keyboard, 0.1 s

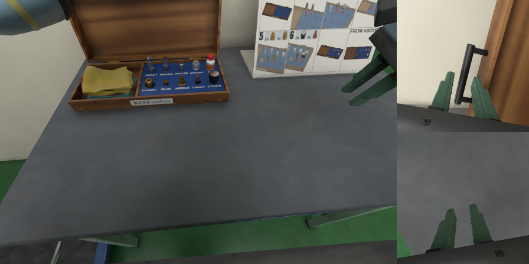R 301 212 251, -9 98 18, -6 -18 98, 22. L -159 90 587, 10 27 96, 3 96 -27, 27. Base. Head -4 53. Camera 354, 0 80 60, 100 0 0

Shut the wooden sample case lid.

L> d1 f2 w5
